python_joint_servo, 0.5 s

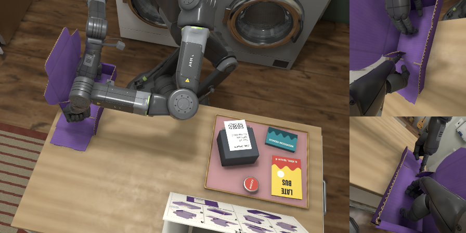R joints 38 5 -67 99 21 -76 29, 372 130 838, -1 -1 -100, 71 70 -2, 40, tips 15 20 124, 21 74 125, 4 75 125, -12 75 122, -28 77 109. L joints 45 51 -47 96 65 -80 -45, 465 312 868, 7 43 -90, -28 87 40, 0, tips 31 -83 88, 28 -145 95, 5 -40 64, -10 -37 58, -21 -38 54. Torso joints 332. Base. Camera 463 942 1988, -24 -42 -87, -91 41 5
right.servo_j([0.671, 0.082, -1.164, 1.730, 0.359, -1.326, 0.510])
right.gripper.move(0.040)
right.move_thumb(0.015, 0.020, 0.124)
right.move_index(0.021, 0.074, 0.125)
right.move_middle(0.004, 0.075, 0.125)
right.move_ring(-0.012, 0.075, 0.122)
right.move_little(-0.028, 0.077, 0.109)
left.servo_j([0.782, 0.892, -0.823, 1.669, 1.138, -1.389, -0.793])
left.gripper.move(0.000)
left.move_thumb(0.031, -0.083, 0.088)
left.move_index(0.028, -0.145, 0.095)
left.move_middle(0.005, -0.040, 0.064)
left.move_ring(-0.010, -0.037, 0.058)
left.move_little(-0.021, -0.038, 0.054)
torso.move(0.332)
base.move(0.000, 0.000, 0.000)

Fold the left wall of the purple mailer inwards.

right.servo_j([0.668, 0.075, -1.174, 1.697, 0.367, -1.328, 0.504])
right.gripper.move(0.049)
right.move_index(0.023, 0.088, 0.126)
right.move_middle(0.003, 0.080, 0.127)
right.move_ring(-0.012, 0.074, 0.122)
left.servo_j([0.798, 0.784, -0.854, 1.709, 1.033, -1.432, -0.554])
left.move_thumb(0.031, -0.083, 0.087)
left.move_index(0.025, -0.150, 0.088)
left.move_little(-0.020, -0.037, 0.055)
